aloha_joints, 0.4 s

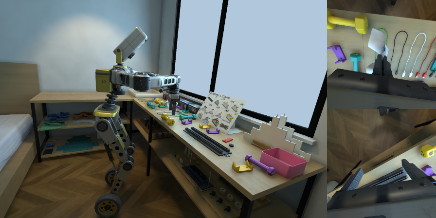R joints 88 61 -86 109 -90 92 -132, 420 -270 184, 0 0 -100, 0 100 0, 110. L joints 81 41 -81 94 -97 94 -117, 474 187 156, 0 1 -100, -18 98 1, 3. Torso joints 412. Base. Camera 221 -1311 471, 13 96 -25, 99 -11 8
[1.411, 0.717, -1.419, 1.649, -1.689, 1.633, -2.036, 0.02, 1.536, 1.058, -1.506, 1.899, -1.576, 1.610, -2.301, 1.00, 0.412, 0.000, 0.000, 0.000]

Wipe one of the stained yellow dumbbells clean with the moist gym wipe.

[1.426, 0.459, -1.437, 1.564, -1.700, 1.643, -2.024, 0.05, 1.536, 1.059, -1.505, 1.899, -1.575, 1.609, -2.302, 1.00, 0.412, 0.000, 0.000, 0.000]
